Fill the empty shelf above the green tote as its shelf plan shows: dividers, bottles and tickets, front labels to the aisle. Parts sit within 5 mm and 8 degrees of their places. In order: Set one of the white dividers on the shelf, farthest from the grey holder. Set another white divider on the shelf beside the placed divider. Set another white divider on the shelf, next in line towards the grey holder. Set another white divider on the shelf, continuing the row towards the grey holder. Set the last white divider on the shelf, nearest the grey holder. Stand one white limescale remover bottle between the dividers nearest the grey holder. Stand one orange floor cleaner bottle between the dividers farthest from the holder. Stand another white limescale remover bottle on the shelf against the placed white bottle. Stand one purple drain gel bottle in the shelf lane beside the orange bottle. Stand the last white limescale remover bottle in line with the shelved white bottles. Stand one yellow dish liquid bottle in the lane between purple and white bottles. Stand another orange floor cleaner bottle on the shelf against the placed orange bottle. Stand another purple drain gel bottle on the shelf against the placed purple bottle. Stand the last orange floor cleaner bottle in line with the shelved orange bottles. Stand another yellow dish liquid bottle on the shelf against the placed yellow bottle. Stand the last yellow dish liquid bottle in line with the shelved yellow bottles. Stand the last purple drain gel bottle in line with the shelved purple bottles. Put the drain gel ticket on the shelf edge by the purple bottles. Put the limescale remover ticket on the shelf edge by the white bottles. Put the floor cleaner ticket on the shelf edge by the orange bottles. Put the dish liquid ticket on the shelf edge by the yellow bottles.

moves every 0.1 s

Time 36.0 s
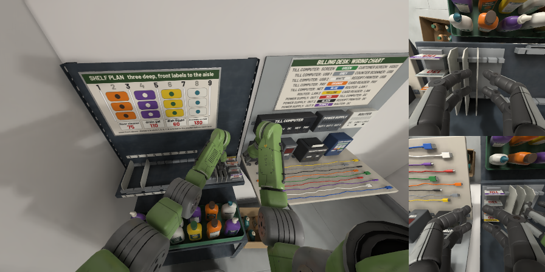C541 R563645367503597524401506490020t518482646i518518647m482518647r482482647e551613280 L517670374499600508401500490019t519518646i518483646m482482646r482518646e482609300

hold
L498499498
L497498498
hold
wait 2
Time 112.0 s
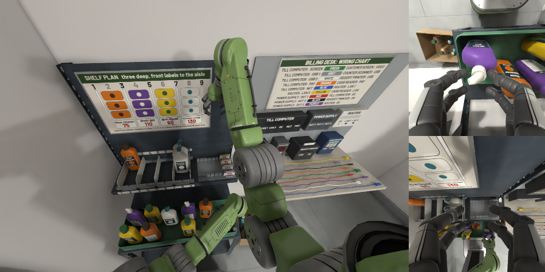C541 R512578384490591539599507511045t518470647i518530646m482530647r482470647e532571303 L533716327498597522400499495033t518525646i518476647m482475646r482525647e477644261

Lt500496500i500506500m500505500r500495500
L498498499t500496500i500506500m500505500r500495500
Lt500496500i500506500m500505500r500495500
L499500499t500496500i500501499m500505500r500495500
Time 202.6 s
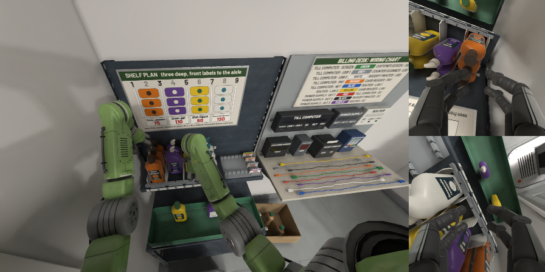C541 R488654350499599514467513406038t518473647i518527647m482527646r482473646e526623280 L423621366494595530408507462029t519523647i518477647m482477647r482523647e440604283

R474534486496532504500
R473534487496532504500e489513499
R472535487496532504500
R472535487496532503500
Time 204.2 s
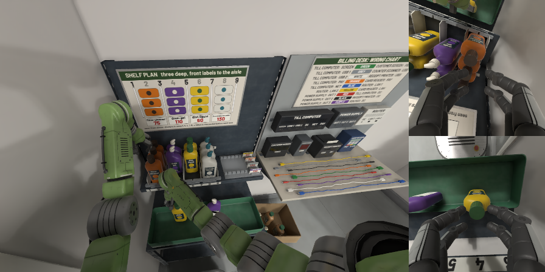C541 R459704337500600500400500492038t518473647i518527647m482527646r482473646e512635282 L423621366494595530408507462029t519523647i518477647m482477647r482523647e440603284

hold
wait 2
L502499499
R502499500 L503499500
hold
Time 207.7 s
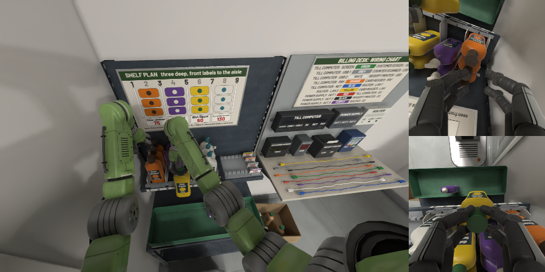C541 R472641351498600492401497490007t519490645i518513646m482513645r482489646e514603295 L424621366494595530408507462029t519523647i518477647m482477647r482523647e440603283

R516442520
R516452524501500500500
R516465527504500499500e502466517 Le500501502
R514481528505499498500e501482516
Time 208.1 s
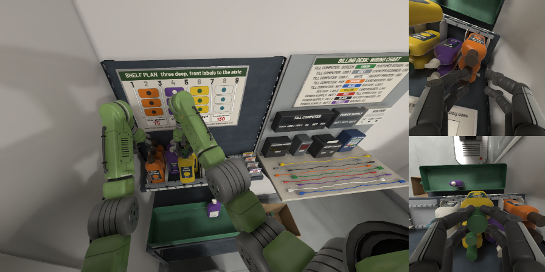C541 R478622361498600494401498489007t519490645i518513646m482513645r482489646e516583301 L424621366494595530408507462029t519523647i518477647m482477647r482523647e440604283

R511492525506499499500e500495513
R508498517505500499500
R505498509
R503498502
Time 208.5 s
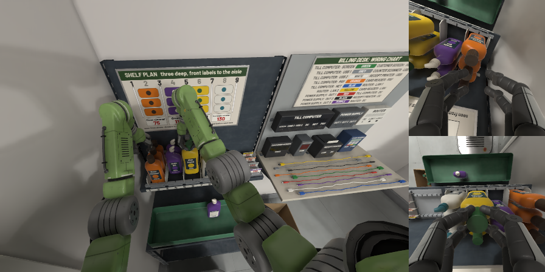C541 R481620370500600499401500489007t519490645i518513646m482513645r482489646e516581305 L424621366494595530408506462029t519523647i518477647m482477647r482523647e440604283

hold
R501498498501500500500
hold
Rt498519490i501469482m501471484r501530482
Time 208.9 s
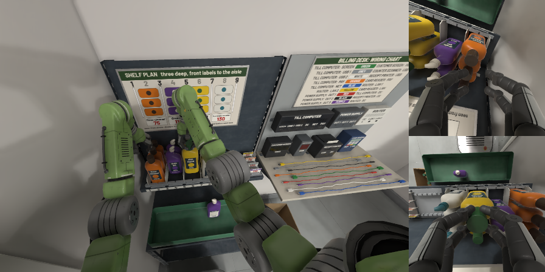C541 R481620370500600500401500489007t519490645i518513646m482513645r482489646e516582305 L424621366494595530408507462029t519523647i518477647m482477647r482523647e440604283

Ri501469482m501471484r501530482
Ri501469482m501471483r501530482
Ri501469482m501471483r501530482
R502497497i501469482m501471483r501530482
Ri501469482m502471483r501530482
Ri502469482m502471483r502530482
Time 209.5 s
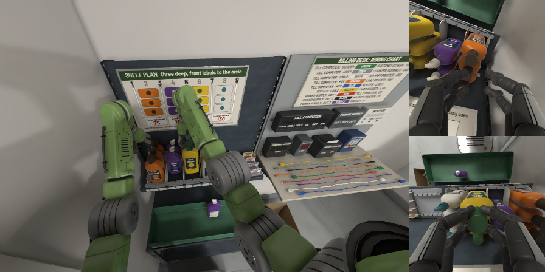C541 R481621370500600500401500489007t519490645i518513646m482513645r482489646e516582305 L424621366494595530408507462029t519523647i518477647m482477647r482523647e440604283

R501497498i502469482m502471484r502530482
Ri502469482m502471484r502530482
Ri502469482m502471484r502530482
R501503498i502469482m502471484r502530482
R501512499500500501500t498518491i502469482m502471484r502530482
R501522501i502469482m502471484r502530482
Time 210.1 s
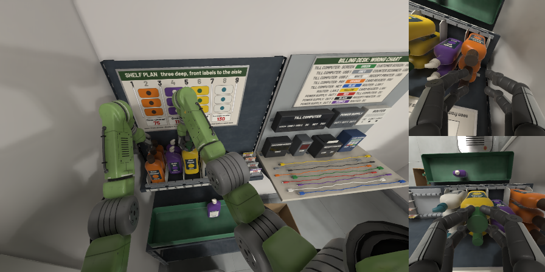C541 R481623370500600500401500489007t519490645i518513646m482513645r482489646e516584305 L424621366494595530408507462029t519523647i518477647m482477647r482523647e440604283

R502530503i502469482m502471483r502530482e501520502
R501532503i502469482m502471483r502530482
R501530501i502469482m502471483r502530482
R501522499i502469482m502471483r502530482
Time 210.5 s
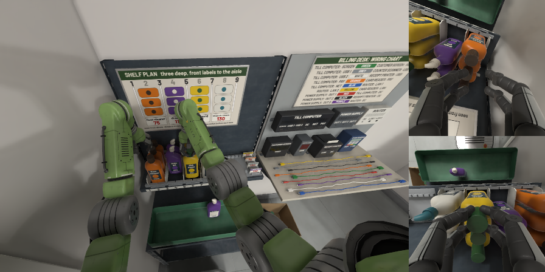C541 R481636372500600499401500489007t519490645i518513646m482513645r482489646e516593305 L424620366494595530408506462029t519523647i518477647m482477647r482523647e440603283

R501515498i502469482m502471483r502530482
R501507498t498519490i502469482m502471483r502530482
Ri502469482m502471483r502530482
Ri502469482m502471483r502530482
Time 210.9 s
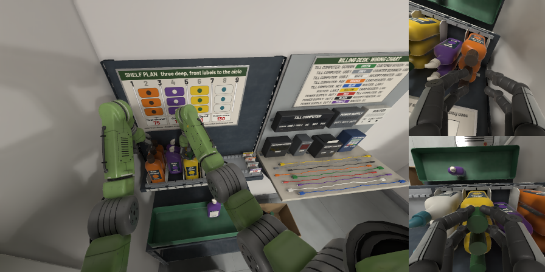C541 R481641372499600500401500489007t519490645i518513646m482513645r482489646e516596305 L424620366494595530408507462029t519523647i518477647m482477647r482523647e440604284

Ri502469482m502471483r502530482
Ri502469482m502471483r502530482
R502502499t499510496i501483493m501484493r501516493
R502501498t500499500i500499500m500499500r500501500
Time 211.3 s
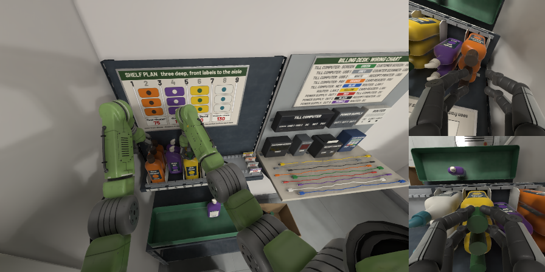C541 R481641372499600500401499489007t519490645i518513646m482513645r482489646e516597305 L424621366494595530408507462029t519523647i518477647m482477647r482523647e440604284

Ri500501500m500501500r500499500
Rt500498500i500501500m500501500r500499500
Rt500498500i500501500m500501500r500498500
Rt500497500i500502500m500502500r500497500
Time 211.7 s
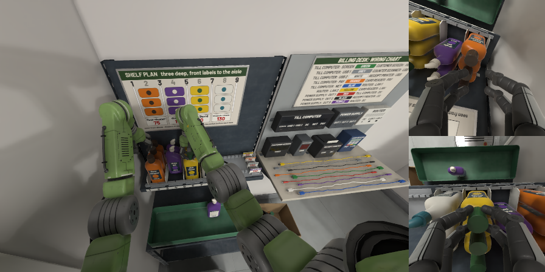C541 R481641372499600500401499489013t519487646i518516646m482516646r482487646e516597305 L424620366494595530408507462029t519523647i518477647m482477647r482523647e440604284

Rt499490500i500508500m500509500r500490500
Rt499490501i500509500m500511500r500489500
Ri500509500m500510501r500492501
Ri500503500m500503500r500497500
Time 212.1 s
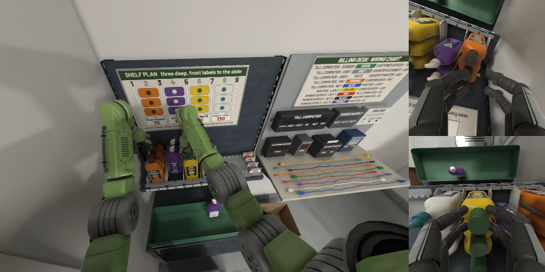C541 R481641372499600500401499489032t518477647i518525646m482526646r482477646e516597305 L424620366494595530408507462029t519523647i518477647m482477647r482523647e440604284

Ri500499500m500498500
R501494498t500494500i500505500m500503500r500494500 L500503495
R501485498t500489500i500510500m500509500r500489500 L497512488499500500500
R501475498 L494524479497499499500
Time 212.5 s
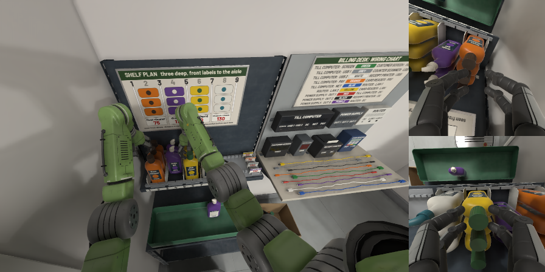C541 R481638372499600500401499489046t518469647i518531646m482531646r482470646e516595305 L423624363494595529408506461029t519523647i518477647m482477647r482523647e440605282

R501470496500499500500r500494500 L491536469495499499500
R502474491500498500500t500498500 L491546464495499499500
R503487484500496500500 L493554465495500499500
R506506477500494500500 L498557470494500500500e504527472
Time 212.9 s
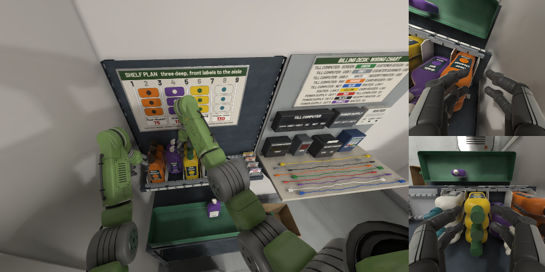C541 R482630368499600500401499485053t518466647i518534646m482534646r482466646e517590303 L419645349496597522408505460029t519523647i518477647m482477647r482523647e440617270

R510524471500493501500e504509490 L502556476494501501500e506525477
R516538471500494501500 L504546482496501501500
R523547474 L504532488497501500500
R528552479500501500500 L503518493
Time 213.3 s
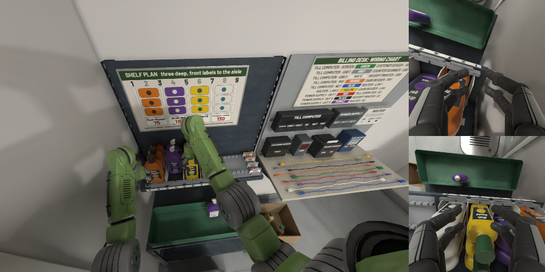C541 R489646357498600501402498478053t518466647i518534646m482534646r482466646e523601292 L420662343496599517408503461029t519523647i518477647m482477647r482523647e442626263

R529554484500503499500 L502507497
R529555487500504499500
R529555489500504499500
R529554489500504500500
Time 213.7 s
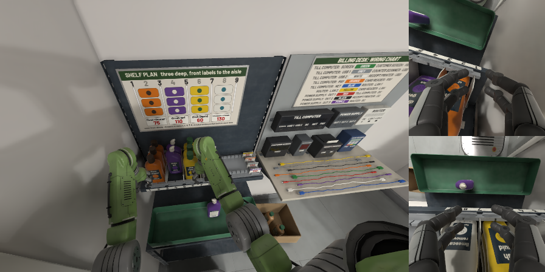C541 R500670352499600501401499484053t518466647i518534646m482534646r482466646e531618283 L420663343496599517408503461029t519523647i518477647m482477647r482523647e442627262

R529555490500504500500
R528554491501504499500
R525553492501503499500
R520548493501502500500
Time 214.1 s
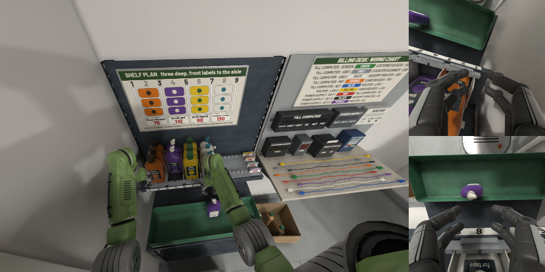C541 R511692349500600501401500489053t518466647i518534646m482534646r482466646e536629276 L420663343496599517408502461029t519523647i518477647m482477647r482523647e442627262

R513539495501502500500
R507527497
R503515498
R501506499
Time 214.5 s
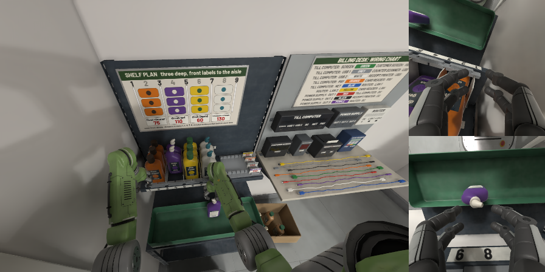C541 R514703348500600502400500490053t518466647i518534646m482534646r482466646e538634274 L420663343496599517408502461029t519523647i518477647m482477647r482523647e442627262

R501502499
hold
hold
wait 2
R500499500
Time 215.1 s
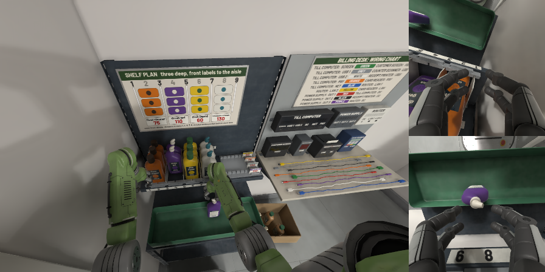C541 R514703348500600502400500490053t518466647i518534646m482534646r482466646e538634274 L420663343496599517408502461029t519523647i518477647m482477647r482523647e442627262

R499499500 L500500499
R499499500
hold
L500499499
hold
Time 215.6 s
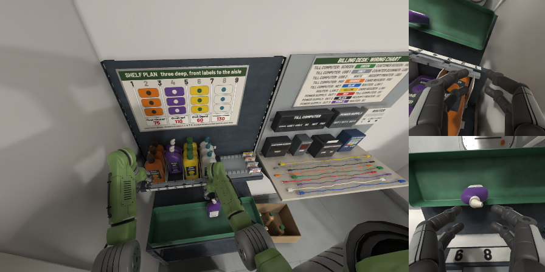C541 R514703349500600502400500490053t518466647i518534646m482534646r482466646e538634274 L420663343496599517408502461029t519523647i518477647m482477647r482523647e442627262

R501501499t500503500i500497500m500498500r500502500
R500508499t500505500i500495500m500495500r500505500
R500517499t500505500
R499522499500499500500t500505500i500495500m500496500r500505500
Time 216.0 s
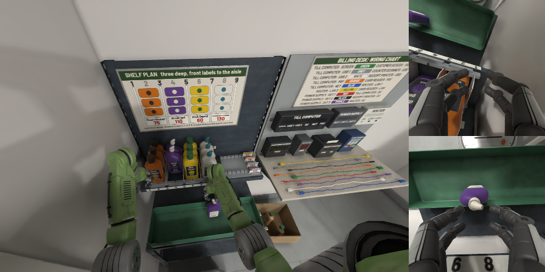C541 R514708349500600502401500490044t518471647i518530646m482530646r482470646e538635275 L420663343496599517408502461029t519523647i518477647m482477647r482523647e442627262

R500523499t500505500i500495500m500496500r500505500
R502517500t500505500i500495500m500496500r500505500
R504512499t500505500i500495500m500496500r500504500
R503505500t500505500i500495500m500496500r500504500
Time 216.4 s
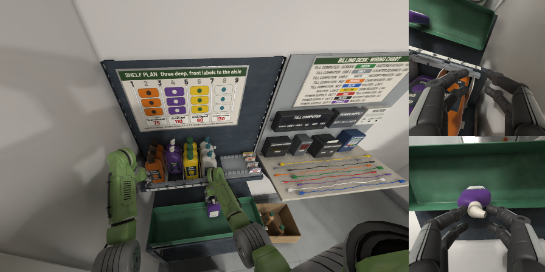C541 R514715349500600501401500489032t518477647i518524646m482526646r482475646e538637275 L420663343496599517408502461029t519523647i518477647m482477647r482523647e442627262

R503502499t500505500i500495500m500496500r500504500
Rt500505500i500495500m500496500r500504500
R501499499t500499500i500495500m500496500r500504500
Ri500499500m500496500r500504500
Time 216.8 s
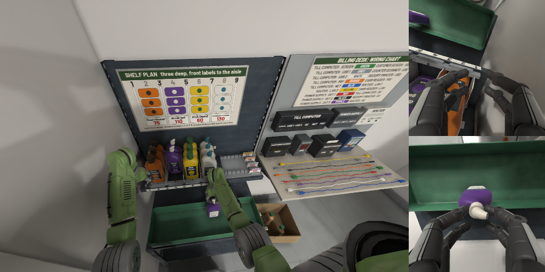C541 R515715349500600502401500489025t518479647i518520647m482521646r482480646e538637275 L420663343496599517408502461029t519523647i518477647m482477647r482523647e442627262

Ri500501500m500496501r500504501
Ri500501500m500496501r500504501
Rm500495500r500505500
Rm500494500r500506500
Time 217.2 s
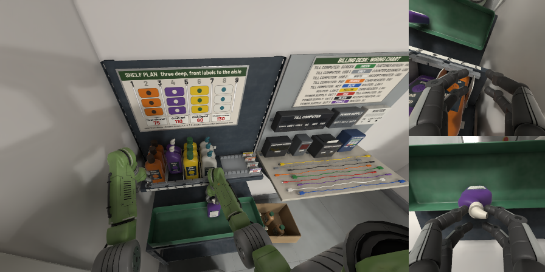C541 R515715349500600502401500489027t518478647i518521647m482516647r482485647e538637275 L420663343496599517408502461029t519523647i518477647m482477647r482523647e442627262

Rm500494500r500506500
Rm500494500r500506500
Rm500494500r500506500
Rm500494500r500506500
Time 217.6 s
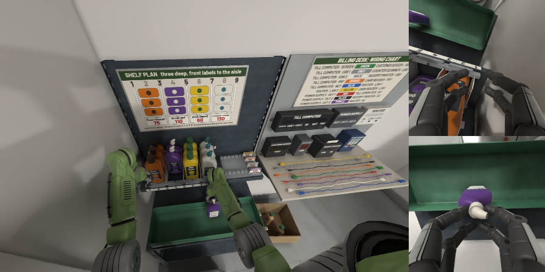C541 R515715349500600502401500489027t518478647i518521647m482510647r482491647e538637275 L420663343496599517408502461029t519523647i518477647m482477647r482523647e442627262

Rm500494500
Rt500510497i500487496m500488494r500512494
Rt500503500i500497500m500496499r500502499
Rt500501500i500498499m500496498r500505498
Rt500510496i500485494m500483492r500517491
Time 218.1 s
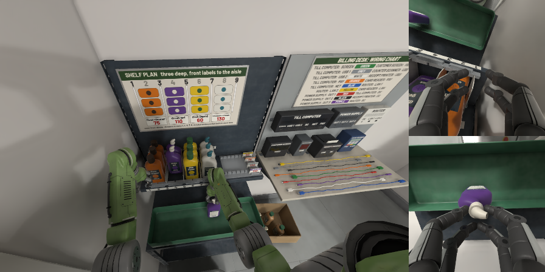C541 R515715349500600502401500489023t518481646i518519646m482506647r482495647e538637275 L420663343496599517408502461029t519523647i518477647m482477647r482523647e442627262

Rt500519492i500472487m500471483r500529483
Rt500523489i500467483m500466477r500534477
Rm500467478
hold
Rt500516494i500476490m500474485r500526485
R501498500t500509497i500485495m500483492r500517492
R501495500500501500500
R500488499
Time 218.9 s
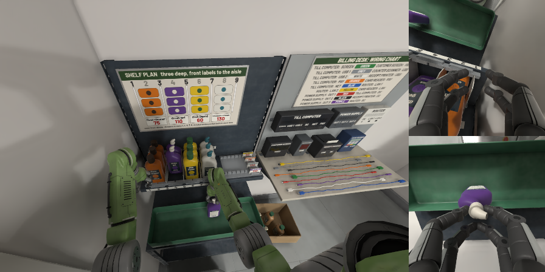C541 R515715349500600502401500490021t518481646i518518646m482506647r482495647e538637275 L420663343496599517408502461029t519523647i518477647m482477647r482523647e442627262

R499479499500499500500t500511496i500483493m500481490r500519490
R496467498500494500500t500514495i500480492m500478488r500522488
R492456497500488500500t500517493i500477489m500475485r500525485
R487450496500482500500t500519492i500474488m500472483r500528483
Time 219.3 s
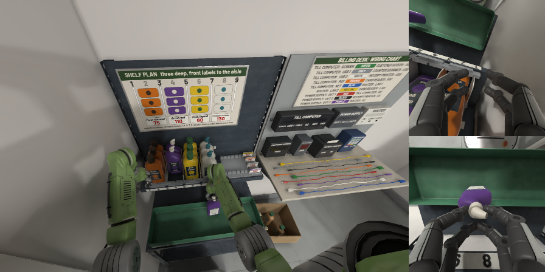C541 R514705348500600502401500485021t518481646i518518646m482505647r482495647e538635273 L420663342496599517408502461029t519523647i518477647m482477647r482523647e442627261

R483449495499476500500t500521490i500471485m500469480r500531480
R480450493499471500500t500523489i500468483m500467478r500533477
R478452493499468499500
R478456493499467499500
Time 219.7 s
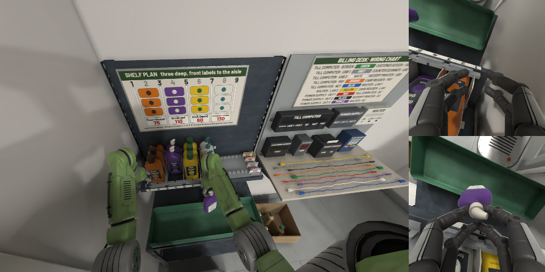C541 R505683346499600502416500446020t518482646i518518646m482505647r482496646e536628273 L420663343496599517408502461029t519523647i518477647m482477647r482523647e442627262

R477459493498467500500r500533478
R478461493498467500500
R478461494499467500500
R478462494500468500500
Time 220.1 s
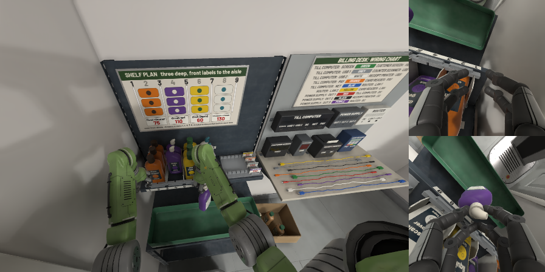C541 R496667344498600500451500413020t518482646i518518646m482505647r482496646e532618275 L420663343496599517408502461029t519523647i518477647m482477647r482523647e442627262

R478462494500468500500
R479462494499468500500
R479462495499468500500
R479463496499468500500e486475510
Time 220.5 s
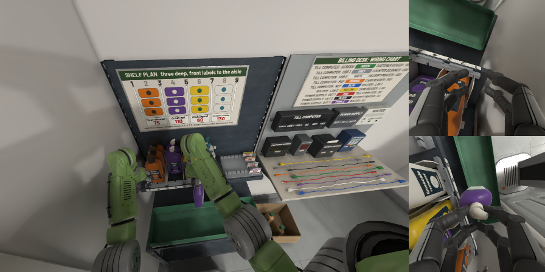C541 R487652342498600499495499400020t518482646i518518646m482505647r482496646e527607278 L420663343496599517408502461029t519523647i518477647m482477647r482523647e442627262

R479464497500468500500e485480512
R478465499500468501500e485477511 Le500500501
R479466501500468501500
R479466502500467501500e484473512 Le500501502
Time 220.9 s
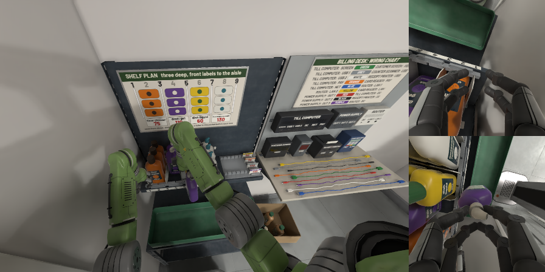C541 R477639342498600498541499409020t518482646i518518646m482505647r482496646e521599282 L420665343496599517408502461029t519523647i518477647m482477647r482523647e442629262

R479467503501468501500
R479469506501468501500e483479515
R480471508501468501500
R480474512501468501500
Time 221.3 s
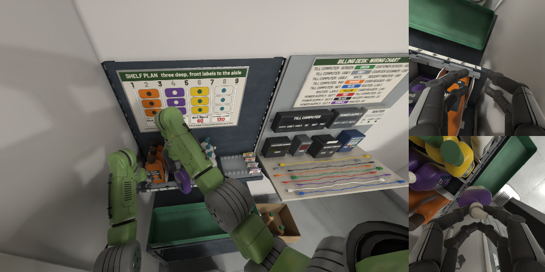C541 R468627344498600497578500437020t518482646i518518646m482505647r482496646e514589288 L420664342496599517408502461029t519523647i518477647m482477647r482523647e442629262

R480478515501467501500e481481519
R482484520502468501500e480488523
R484489524502469501500e481489523
R487493526502471501500e484489524
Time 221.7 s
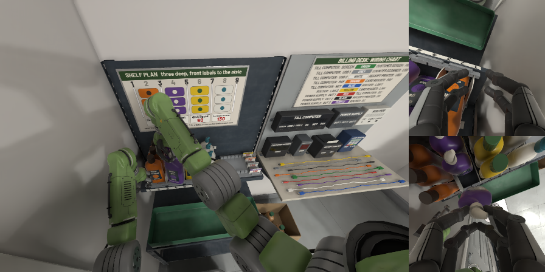C541 R460620353499600497598500479020t518482646i518518646m482505647r482496646e507580297 L420664342496599517408502461029t519523647i518477647m482477647r482523647e442628262

R490497525502475500500e486490522
R494499521502481500500
R497500515502487501500
R499500508501492501500
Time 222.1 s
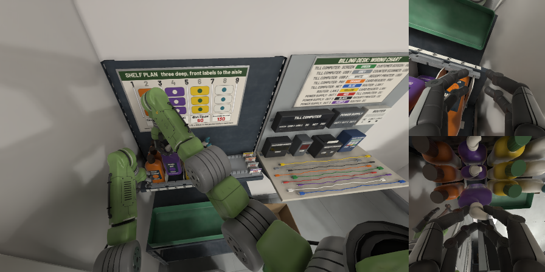C541 R456620362501600497600499509020t518482646i518518646m482505647r482496646e502576304 L420664342496599517408502461029t519523647i518477647m482477647r482523647e442628261

R501499503
hold
hold
R502498498
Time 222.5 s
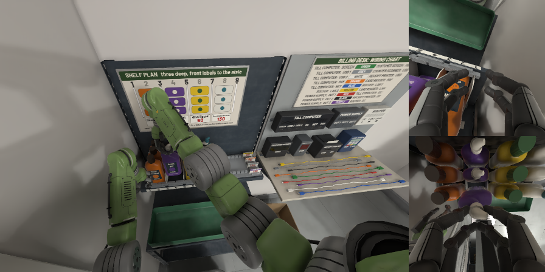C541 R456621363501600497599500512020t518482646i518518646m482505647r482496646e502576305 L420664342496599517408502461029t519523647i518477647m482477647r482523647e442628261

hold
hold
hold
hold
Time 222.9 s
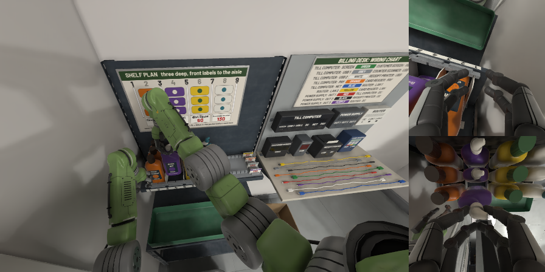C541 R456621363500600498599500511020t518482646i518518646m482505647r482496646e502576305 L420664342496599517408502461029t519523647i518477647m482477647r482523647e442628261

R502497497
R503496497501500500500
R503496497
hold
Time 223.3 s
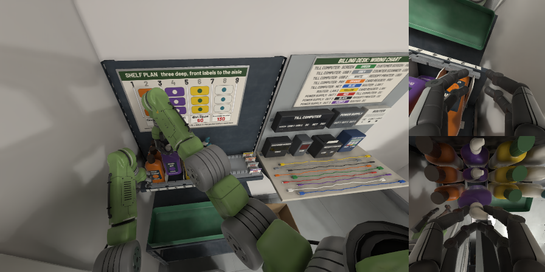C541 R456621363500600498599500511020t518482646i518518646m482505647r482496646e502576304 L420664342496599517408503461029t519523647i518477647m482477647r482523647e442628261

hold
R502498498
R502499498
R502506500501501500500
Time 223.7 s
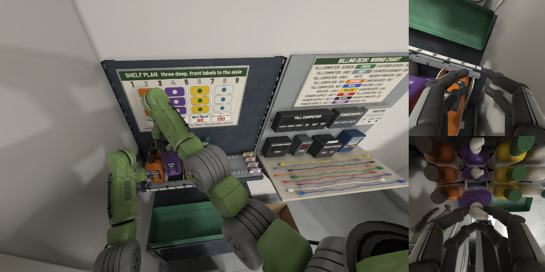C541 R456621363501600498599500511020t518482646i518518646m482505647r482496646e502576304 L420664342496599517408502461029t519523647i518477647m482477647r482523647e442628261

R501514501
R501521501500501500500
R501523502
R501524502501501500500
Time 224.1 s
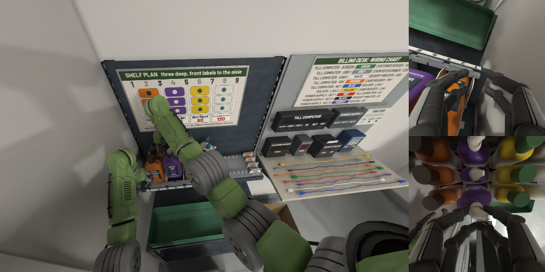C541 R456630364501600498599499510020t518482646i518518646m482505647r482496646e502582305 L420664342496599517408502461029t519523647i518477647m482477647r482523647e442628262

R501524501501502500500
R501521500501501500500
R502517499
R502511498
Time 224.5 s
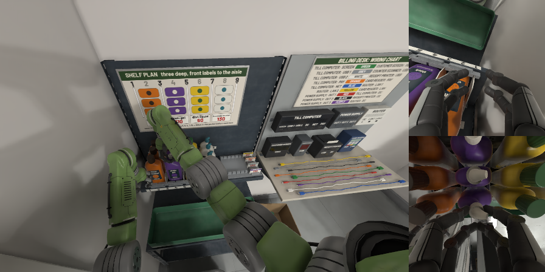C541 R456640365502600498600499509020t518482646i518518646m482505647r482496646e502589305 L420664342496599517408502461029t519523647i518477647m482477647r482523647e442628261

R502506498
R501501498
hold
hold
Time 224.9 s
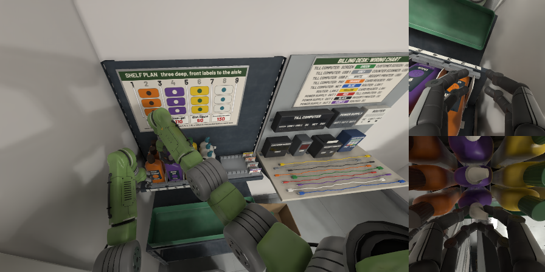C541 R456641365501600499600499509020t518482646i518518646m482505647r482496646e501590305 L420664342496599517408502461029t519523647i518477647m482477647r482523647e442628262

hold
R501501499t500516493i500474488m500474484r500526484
Rt500506498i500491497m500490496r500509496
Rt500499500i500501500m500501500r500499500
Rt500499500m500501500r500499500
Rt500498500i500501500m500502500r500499500
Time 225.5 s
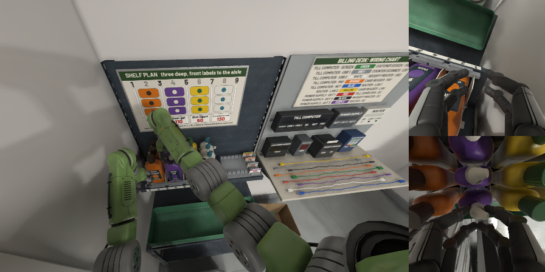C541 R455642365501600499600499509023t518481646i518520647m482507647r482494647e501590305 L420664343496599517408502461029t519523647i518477647m482477647r482523647e442628262

Rt500497500i500501500m500502499r500499499
Rt500494500i500504499m500506499r500494499
Rt500489501i500510500m500517500r500483500
Rt500488501i500513500m500521500r500478500
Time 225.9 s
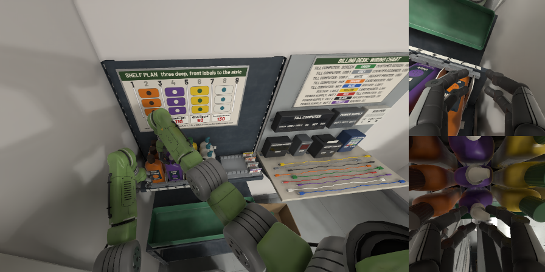C541 R456642365501600499600499509035t518474646i518525646m482514646r482487646e502591305 L420664342496599517408503461029t519523647i518477647m482477647r482523647e442628262

Rt500493500i500508500m500516500
Rt500499500i500501500
R502499498t500499500i500499500m500505500r500494500
R503498490t500494500i500505500m500509500r500491500 L501498499
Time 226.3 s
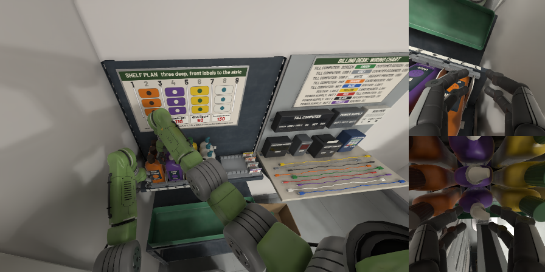C541 R456642365501600499600499509048t518468647i518532646m482530647r482470646e502591305 L420664342496599517408502461029t519523647i518477647m482477647r482523647e442628262

R504497479t500488500i500512500m500513500r500487500
R505494469t500484500i500516500m500517500r500483500
R506490464t500485500i500516500m500516500r500484500
R509488463499502500500t500491500m500511500r500489500
